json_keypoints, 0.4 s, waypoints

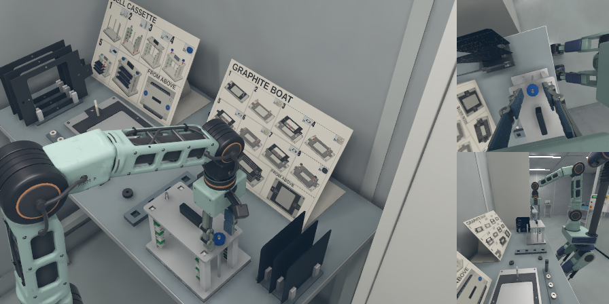R 401 -6 189, -1 1 -100, -99 -14 1, 50. Base. Camera -15 -565 1135, 44 56 -70, 79 -61 1
{"arm": {"points": [401.6, -7.3, 309.0, 435.4, -1.1, 188.8, 366.1, -10.6, 189.2]}, "base": [0.0, 0.0, 0.000]}

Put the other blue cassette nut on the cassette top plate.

{"arm": {"points": [402.3, -7.7, 349.5, 436.1, -1.6, 229.3, 366.8, -11.1, 229.8]}}
